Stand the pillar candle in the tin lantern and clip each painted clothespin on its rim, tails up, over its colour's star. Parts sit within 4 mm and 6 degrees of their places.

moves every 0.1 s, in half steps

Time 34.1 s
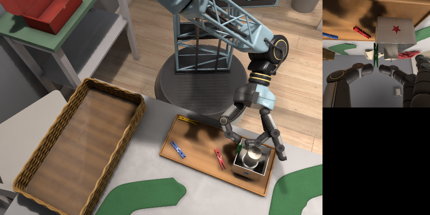C560 R542691324471553420593496464013t500481658i530610668m500517660r470609669e476577388

Ri500513490r500513490
Ri500508494r500511491
Ri500503497
Ri500505496r500504497
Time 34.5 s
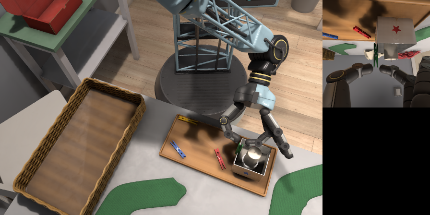C560 R542691324471553420593496464015t500480658i530621660m500518660r470623658e476577388

hold
Ri500503497
hold
R500498502
R498488502
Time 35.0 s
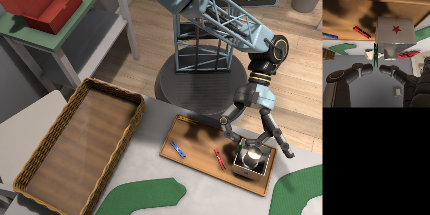C560 R542690324471553420593496464015t500480658i530625657m500518660r470624657e476577388

R494474502
R480464507502500494500e470466541
R462460510505500486500
R454472510507498476500e436450587
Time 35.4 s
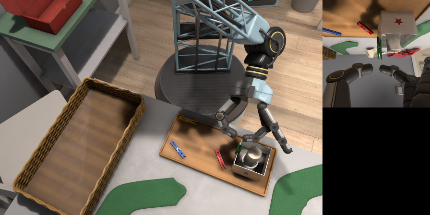C560 R537684325474555421593492463015t500480658i530625657m500518660r470624657e469570397

R462488510510498467500
R470498507514500461500
R468502506516502457500
R468504506516504455500
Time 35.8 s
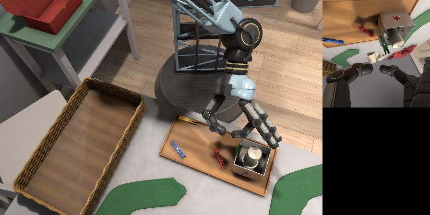C560 R531683327488566426589474462015t500480658i530625657m500518660r470624657e453565415

R470506505520506453500
R468508506522510451500
R466508506524512451500
R470510505526514453500
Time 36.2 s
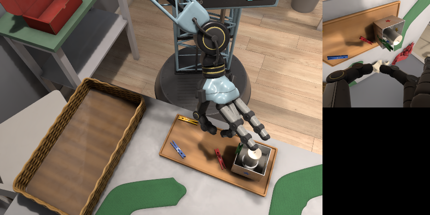C560 R524684329508577436572451451015t500480658i530625657m500518660r470624657e440568432

R472512503526516459500
R474512503524516463500
R476510503520516467500
R476510503519518471500e497494514
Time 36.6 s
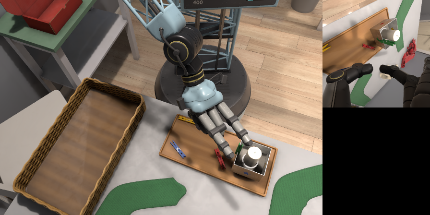C560 R518687330527582449546443432015t500480658i530625657m500518660r470624657e438565439

R474514503523522471500e477524515
R470516505527526469500e445566523
R464520510532534464500
R460524510536544462500
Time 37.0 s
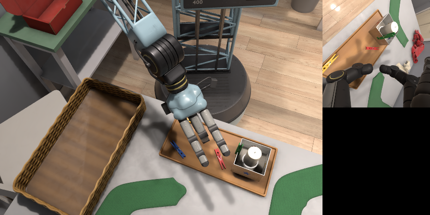C560 R511691332537583459517450415015t500480658i530625657m500518660r470624657e429576443

R460528510534552464500
R459532512533558468500e489512517
R459534512527560473500e504486510
R461536512521562479500e526454499
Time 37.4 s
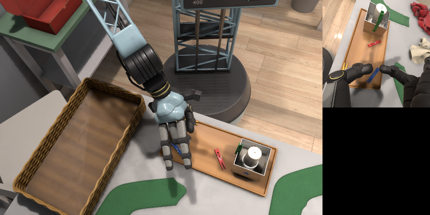C560 R502698334541583461468474409015t500480658i530625657m500518660r470624657e426580447

R465536514517560483500e549428482
R469534514511554487500e570410463
R470532509506548492500e586410448
R476528509504538494500e587422442
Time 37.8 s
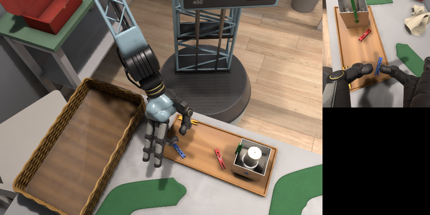C560 R495705337532582453431487429015t500480658i530625657m500518660r470624657e439563440

R480526507502528496500e577442444
R478528507500520498500e560466451
R482528505498512500500
R488524505
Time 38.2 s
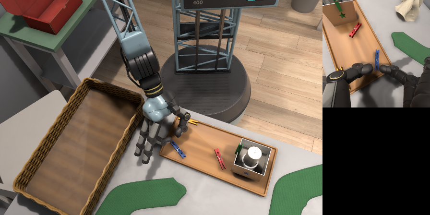C560 R490711338527581448420489441015t500480658i530625657m500518660r470624657e450556430

R494516502
R498508500
R500502500
hold
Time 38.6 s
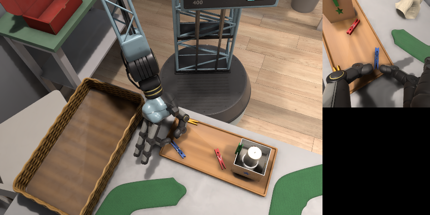C560 R489713338527581448420489441015t500480658i530625657m500518660r470624657e451557428

hold
R500502500
R498504500
R494508498502502500500
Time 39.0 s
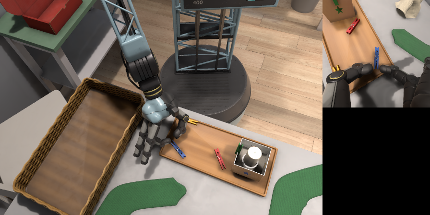C560 R489714338526581448420489441015t500480658i530625657m500518660r470624657e451557428

R494508498
R496508500
R498510500
R500512500
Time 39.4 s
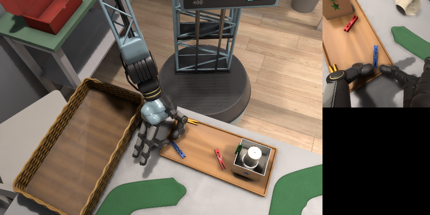C560 R488716338526582448419489442015t500480658i530625657m500518660r470624657e451559427

R502512500
R500510500
R498510500
R500508500
